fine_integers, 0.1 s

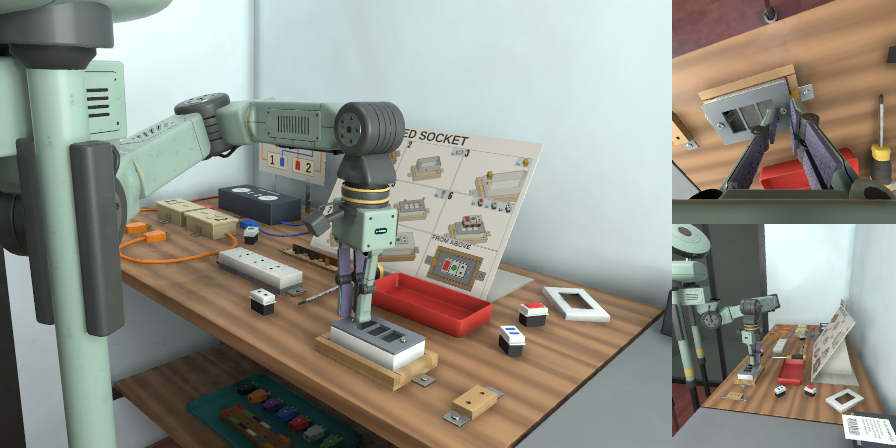R 436 -302 61, 0 1 -100, 64 77 1, 16. Base. Camera -281 -521 384, 91 33 -27, 35 -94 4
43557,-30159,6072,-10753,-29491,-109,1571,0,0,0

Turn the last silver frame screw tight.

43691,-29900,6184,-2865,-31251,-87,1573,5,18,0
